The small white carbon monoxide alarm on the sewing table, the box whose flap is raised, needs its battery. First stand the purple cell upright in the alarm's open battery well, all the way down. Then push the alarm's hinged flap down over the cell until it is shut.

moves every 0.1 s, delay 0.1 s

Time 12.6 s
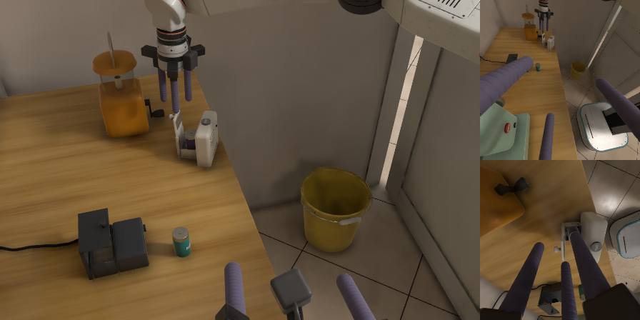C540 R460659487494600498581506558051e561580475 L512609319494544589593470521116e605544241

R485504510502500506460
R494502503501500504460
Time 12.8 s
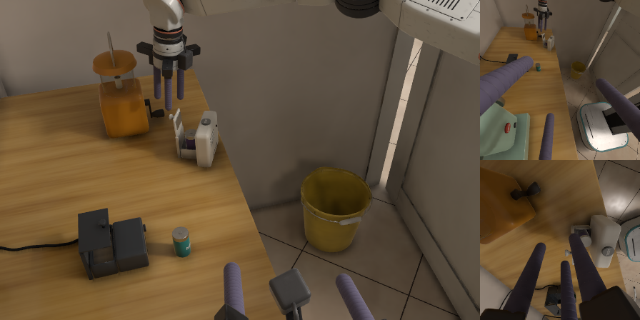C540 R456659489490599499581509557046e560581473 L512609319494544589593470521116e605544241

R500498499500500502478
hold
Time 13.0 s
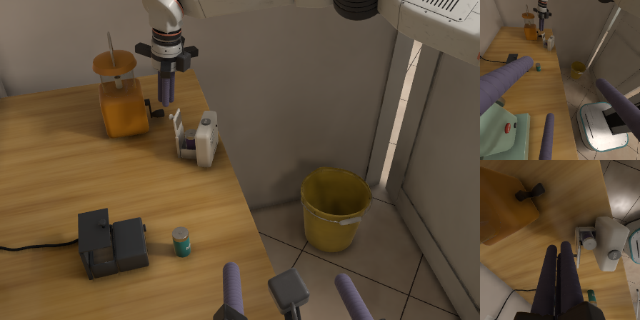C540 R454660490487599499581511557008e559582473 L511609319494545589593470521116e605544241

R502498499
hold
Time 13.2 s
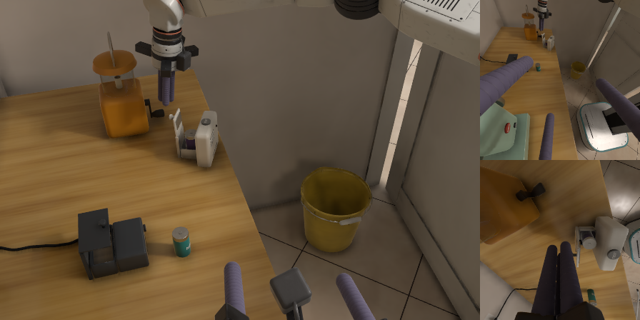C540 R454660490486599499581512558008e559582473 L512608319494544589593470521116e606544241

hold
hold
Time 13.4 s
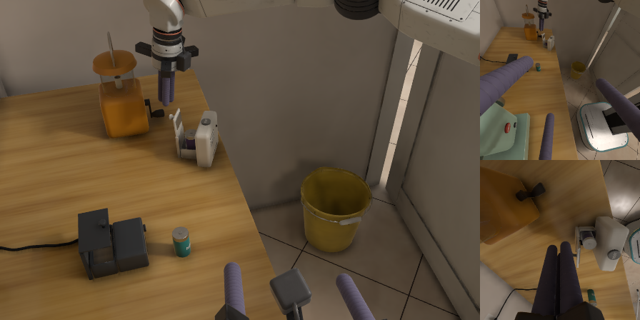C540 R454660490486599499581512558008e559582473 L512609319494544589593470521116e606544241

hold
hold
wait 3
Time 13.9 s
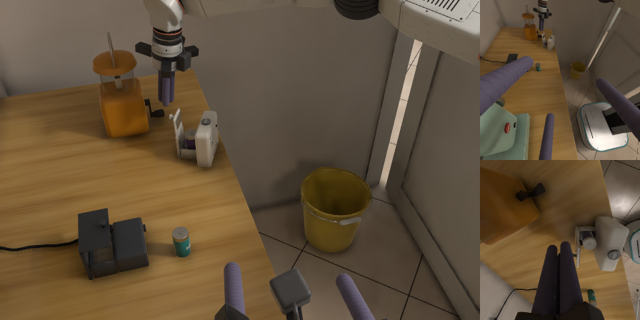C540 R454660490486599499581512558008e559582473 L512609319494544589593470521116e605544241

hold
R506508499502500502500
R510517498504500504500
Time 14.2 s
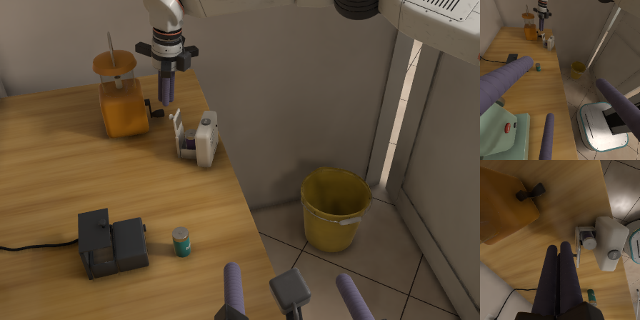C540 R454661490486599499581512558008e559582473 L512609319494544589593470521116e605544241

R516514498504500505500
R521505497504500505500
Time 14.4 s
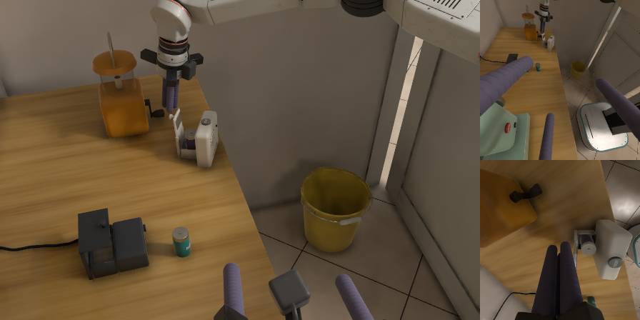C540 R457665490483598503580512558008e563582477 L512609319494544589593470521116e605544241

R522502496503500504500
R519503496503500504500
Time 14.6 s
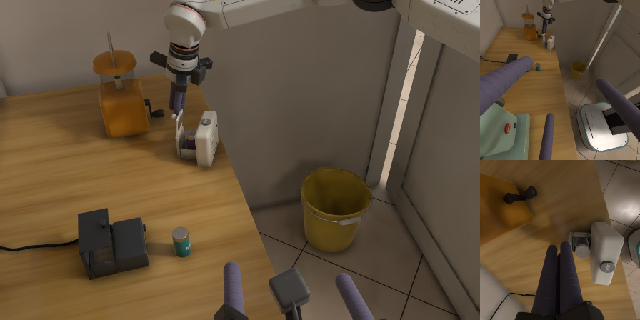C540 R461666489479598506580514558008e570582483 L512609319494544589593470521116e605544241

R515505496503500503500
R512506497503500503500
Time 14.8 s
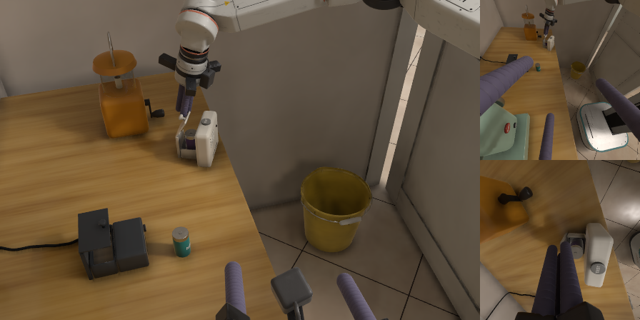C540 R465667488476597508580515559008e576584488 L512608319494544589593470521116e605544241

R510507499502500502500
R508506499502500502500
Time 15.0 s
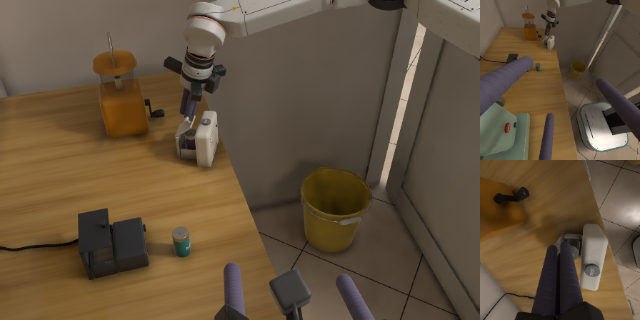C540 R467669488474596510579515559008e579585490 L512609319494544589593470521116e605544241

R506505499
R504505499501500501500
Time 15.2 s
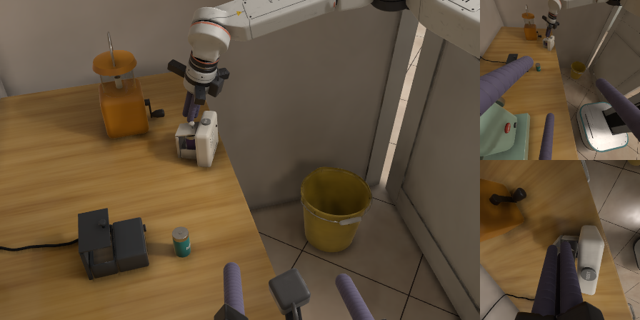C540 R468671488473596511579515559008e581586492 L512609319494544589593470521116e605544241

R503505499
R502504499
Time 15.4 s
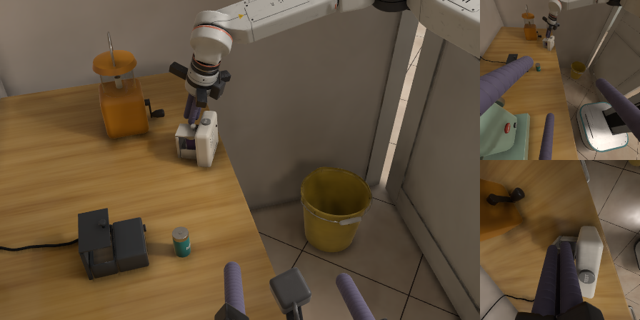C540 R468672488472595512579515559008e581587492 L512609319494544589593470521116e605544241

R502502499
hold
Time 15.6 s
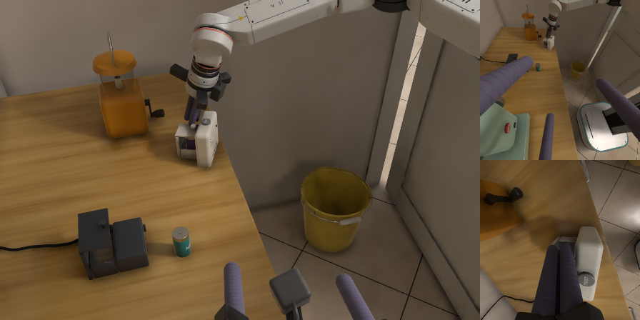C540 R469673488472595512579515559008e581587492 L512609319494544589593470521116e605544241

hold
R503486499
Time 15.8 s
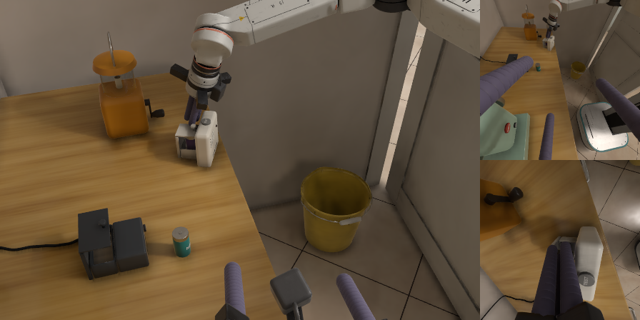C540 R469673488472595512579516559008e581587492 L512609319494544589593470521116e605544241

R505470498
R510457495
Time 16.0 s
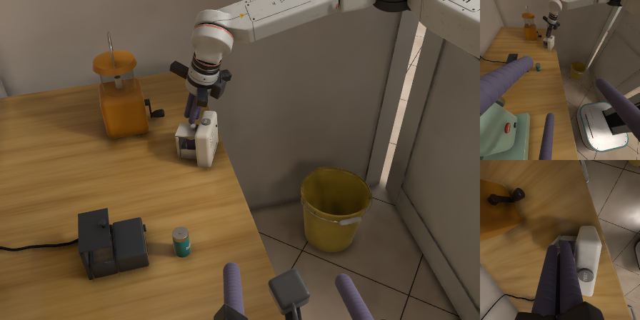C540 R469669488472595512579516559008e582587492 L511609319494544589593470521116e605544241

R517452492500500500540
R525454488500500500540
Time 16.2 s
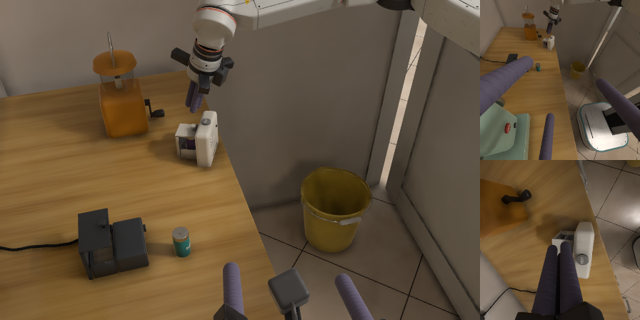C540 R471660486472595512579516559008e585587494 L512609319494544589593470521116e605544241

R531460486500500499540
R529469487500500499540
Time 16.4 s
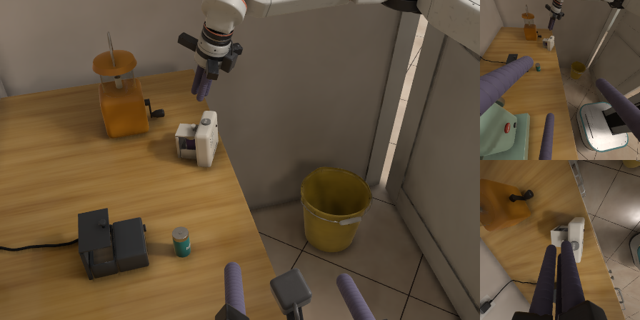C540 R477650484471595512579517559022e591590497 L512608319494544589593470521116e605544241

R522478490500500499540
R512487494500501499540
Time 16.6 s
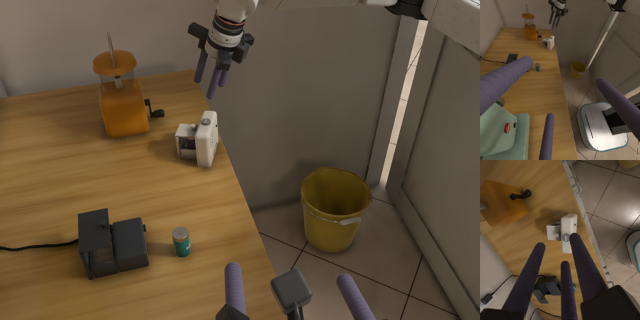C540 R483644481471595511579517559052e595594499 L512608319494544589593470521116e605544241

R505495498501501499540
R502498499501500499527
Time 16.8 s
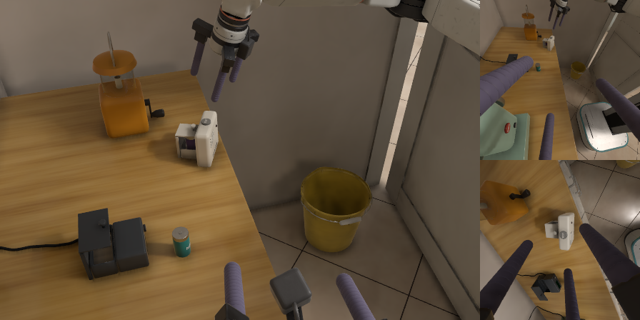C540 R484642480471595512579517559096e597596499 L512609319494544589593470521116e605544241

hold
hold
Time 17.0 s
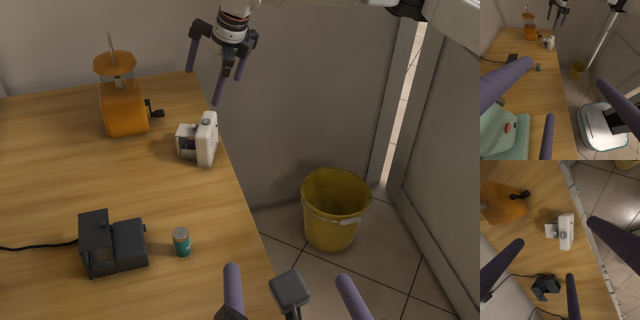C540 R484642480472595512579516559115e596596499 L512609319494544589593470521116e605544241

hold
hold
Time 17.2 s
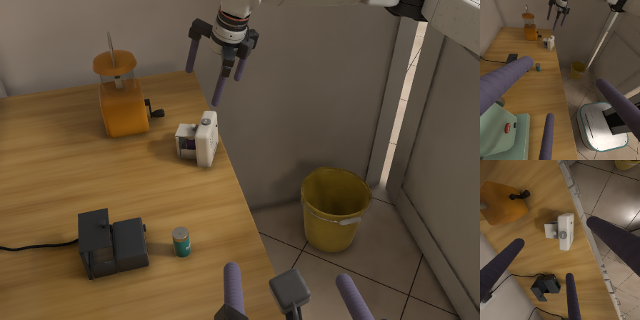C540 R484642480472595512579515559115e596595499 L512609319494544589593470521116e605544241

hold
hold
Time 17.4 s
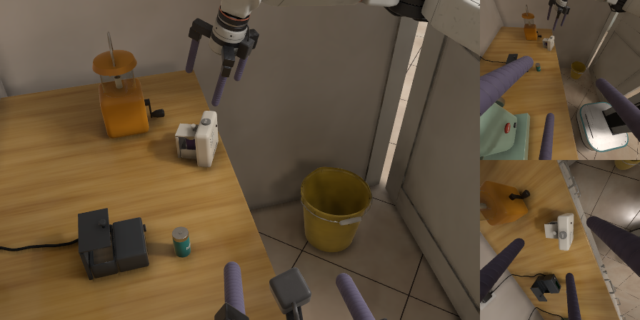C540 R484642480472595512579515559115e596595499 L512609319494544589593470521116e605544241

hold
hold
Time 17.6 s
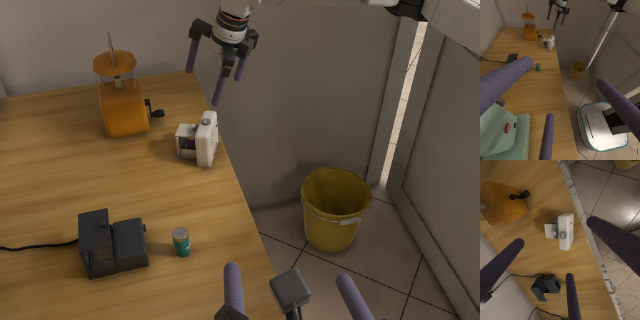C540 R484642480472595512579515559115e596595499 L512609319494544589593470521116e605544241

hold
hold
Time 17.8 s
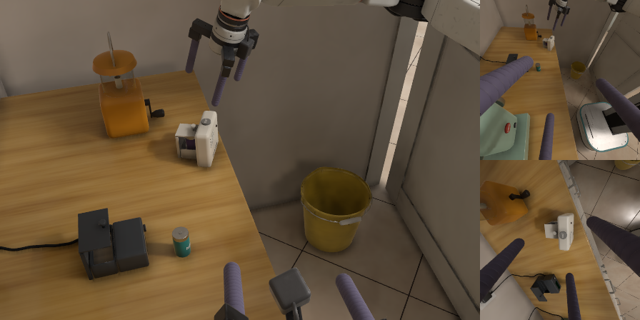C540 R484642480472595512579515559115e596595499 L512609319494544589593470521116e605544241

done
